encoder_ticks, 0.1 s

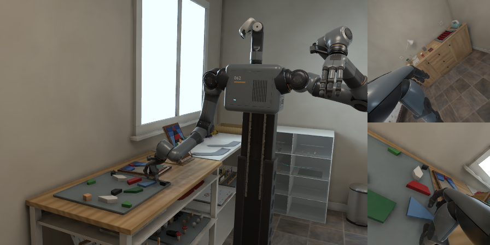R joints -15 13 -2 91 -20 -94 119, 314 -457 39, 0 0 -100, -48 -88 0, 23, tips 17 19 107, 26 74 108, 6 44 74, -13 40 66. L joints 11 73 23 129 74 -97 34, 479 371 558, 0 0 -100, -100 0 0, 96, tips 17 13 122, 29 -106 123, 6 -107 125, -18 -107 121. Torso joints 865. Base. Camera 1663 438 603, -87 -46 -15, -47 88 3
1879,2193,2029,3085,1822,977,3398,23,17,19,107,26,74,108,6,44,74,-13,40,66,2179,2878,2311,3514,2892,939,2431,96,17,13,122,29,-106,123,6,-107,125,-18,-107,121,865,0,0,2048

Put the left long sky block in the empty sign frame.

1894,2204,2039,3038,1832,1012,3402,21,17,19,107,26,72,109,6,44,74,-13,40,66,2178,2878,2311,3514,2892,939,2430,96,17,13,122,29,-106,123,6,-107,125,-18,-107,121,865,0,0,2048
